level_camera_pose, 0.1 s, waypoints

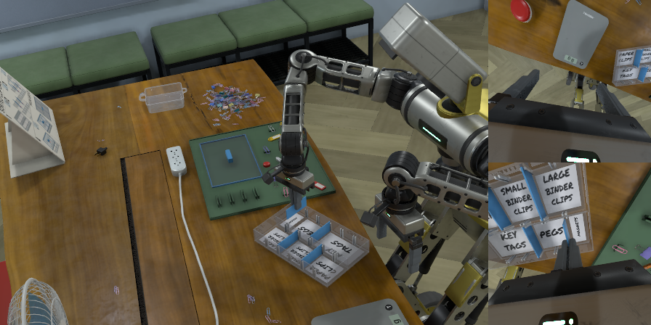R 29 1158 1420, 0 100 0, -68 0 73, 2. L 226 957 995, 0 100 0, -37 0 93, 110. Base. Camera 1238, -6 57 82, 99 10 0
R507789605500600500432500573002 L557739499500600500463500593110 B500500500

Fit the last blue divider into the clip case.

R507791605500600501431500573000 L556739499 B499500500
